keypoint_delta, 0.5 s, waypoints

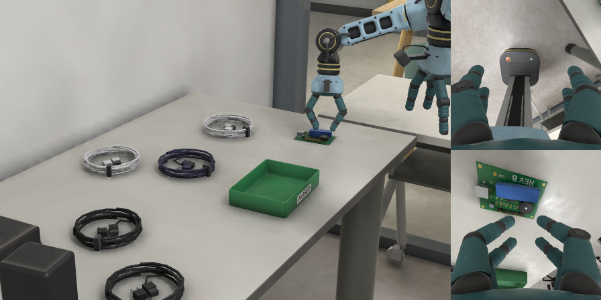R 268 688 1866, -4 98 -20, 99 0 -17, 29, tips 19 -22 131, 19 23 131, -19 22 131, -19 -22 131. L 389 460 1302, 0 100 0, -24 0 97, 112, tips 19 66 131, 19 -66 131, -19 -66 131, -19 66 131. Camera 743, 0 38 93, 100 -1 0

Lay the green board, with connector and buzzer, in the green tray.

R500491500491500501508499498t500493502i500507502m500507502r500493502 L500500500500500500500500500
